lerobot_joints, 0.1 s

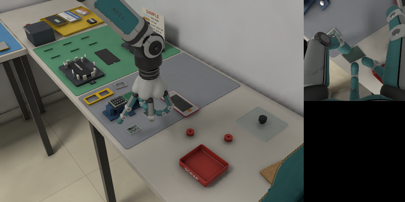R joints -21 47 94 0 39 86, 593 208 79, 0 0 -100, 42 -91 0, 33, tips 0 -25 133, 91 -30 144, 13 20 132, -13 20 132, -98 -32 141. Torso joints 746. Camera 464 -505 706, 14 77 -62, 98 -21 -3
{"j1.pos": -21.3, "j2.pos": 47.2, "j3.pos": 94.0, "j4.pos": 0.0, "j5.pos": 38.7, "j6.pos": 86.3, "grip.pos": 21, "thumb_x.pos": 0.0, "thumb_y.pos": -24.9, "thumb_z.pos": 132.8, "index_x.pos": 90.6, "index_y.pos": -29.8, "index_z.pos": 144.4, "middle_x.pos": 13.4, "middle_y.pos": 19.9, "middle_z.pos": 132.1, "ring_x.pos": -13.3, "ring_y.pos": 19.9, "ring_z.pos": 132.1, "little_x.pos": -98.3, "little_y.pos": -31.8, "little_z.pos": 141.2, "t1.pos": 745.9}

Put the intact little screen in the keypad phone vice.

{"j1.pos": -26.4, "j2.pos": 47.9, "j3.pos": 92.5, "j4.pos": 0.3, "j5.pos": 39.4, "j6.pos": 91.3, "grip.pos": 11, "thumb_x.pos": 0.0, "thumb_y.pos": -18.9, "thumb_z.pos": 129.4, "index_x.pos": 89.6, "index_y.pos": -29.7, "index_z.pos": 144.9, "middle_x.pos": 12.6, "middle_y.pos": 15.5, "middle_z.pos": 130.1, "ring_x.pos": -13.3, "ring_y.pos": 15.0, "ring_z.pos": 130.1, "little_x.pos": -100.2, "little_y.pos": -32.2, "little_z.pos": 140.3, "t1.pos": 745.9}
